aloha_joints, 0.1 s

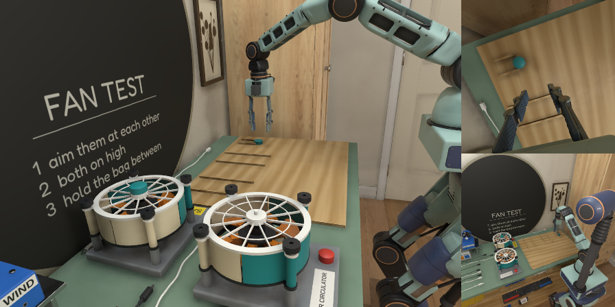R joints -4 53 -31 70 27 64 65, 632 -134 114, -1 0 -100, -100 5 1, 51. Torso joints 354. Base. Camera 324 972 442, 35 -87 -36, -94 -35 -6
[-0.076, 0.929, -0.533, 1.216, 0.464, 1.121, 1.143, 0.37, 0.354, 0.000, 0.000, 0.000]

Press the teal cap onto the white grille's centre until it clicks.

[0.046, 1.035, -0.500, 1.043, 0.467, 1.164, 1.049, 0.37, 0.354, 0.000, 0.000, 0.000]
